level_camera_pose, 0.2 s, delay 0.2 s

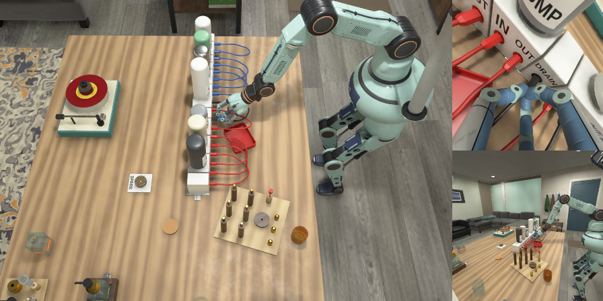R -33 1419 980, -70 70 -13, -29 -11 95, 0, tips 0 -7 145, 0 3 140, -11 3 145. Base. Camera 1469, 0 87 50, 100 0 0
R492855495430570487471489595000t500500500i500500500m500500500 B500500500

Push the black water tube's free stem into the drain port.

R491855495430570487471489595000t500513493i496493497m520492486 B501500500
